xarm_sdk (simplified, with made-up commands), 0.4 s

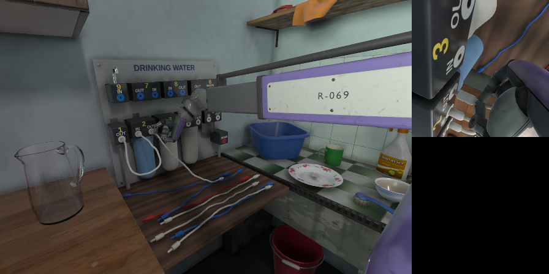R 825 117 250, 40 91 -7, 2 -9 -100, 0, tips 18 39 103, 19 55 104, 7 33 70, -7 29 64, -17 31 56. Base. Camera 128 370 462, 77 -56 -31, -60 -80 -3
arm.set_servo_cartesian([825.1, 116.9, 250.1, -94.1, -3.2, -23.3])
arm.set_gripper_position(0)
arm.move_thumb(18.4, 39.4, 103.5)
arm.move_index(19.2, 55.2, 103.8)
arm.move_middle(6.9, 32.5, 69.6)
arm.move_ring(-7.5, 29.0, 63.5)
arm.move_little(-16.9, 30.9, 55.9)
base.move(0.0, 0.0, 0.0)

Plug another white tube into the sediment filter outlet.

arm.set_servo_cartesian([839.3, 117.5, 251.0, -94.1, -3.1, -23.4])
arm.move_thumb(20.3, 58.6, 89.4)
arm.move_index(23.8, 36.5, 87.7)
arm.move_middle(6.8, 32.8, 69.4)
arm.move_ring(-8.2, 29.1, 62.1)
arm.move_little(-16.1, 30.9, 56.4)
base.move(-0.3, 0.0, 0.0)
